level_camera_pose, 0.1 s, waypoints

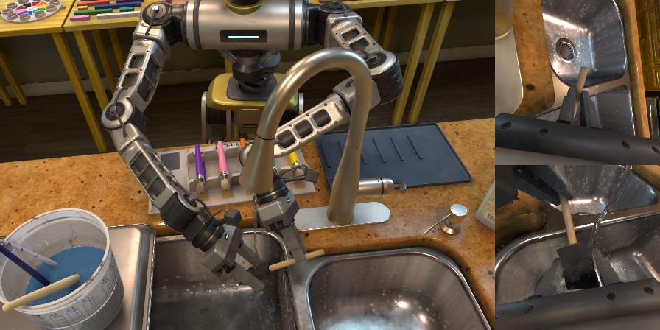R -5 751 431, 73 59 -34, -15 -34 -93, 51. L 76 692 441, 39 67 -63, -28 -56 -78, 10. Base. Camera 1626, -3 71 71, 100 4 0
R499688358573559466485466407051 L519673360539567437472444422010 B500500500

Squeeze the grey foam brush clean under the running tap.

R498688357573559466484466407014 L519673360539567437472443422000
